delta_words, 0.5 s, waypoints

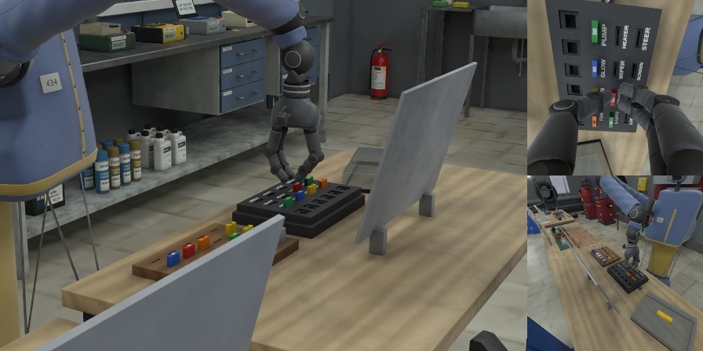R 72 535 1902, -2 100 1, -88 -2 48, 9, tips 0 -16 175, 15 16 178, -15 16 177. Base. Camera 624, 0 27 96, 100 -1 0

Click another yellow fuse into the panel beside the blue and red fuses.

R left 97 up 5 near 156 cw 1 tipright 1 open 3t500498501i500500499m500501501 B500500500
